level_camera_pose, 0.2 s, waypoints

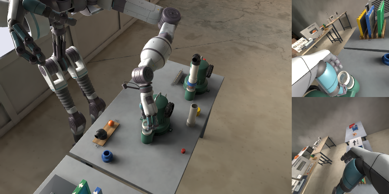R -241 340 573, 82 51 -24, -43 28 -86, 119, tips 21 -14 152, 30 130 154, 6 130 155. L 22 965 802, -1 100 -1, -43 0 90, 58, tips 21 -19 153, 33 -97 154, 9 -97 154. Base. Camera 1125, 1 70 72, 100 -1 0
R440585393582551476457528414119t500500500i500500500m500500500 L505741450499600499457500590058t500500500i500500500m500500500 B500500500

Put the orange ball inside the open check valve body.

L505740450500600499430500571064t500504500i500496500m500495500
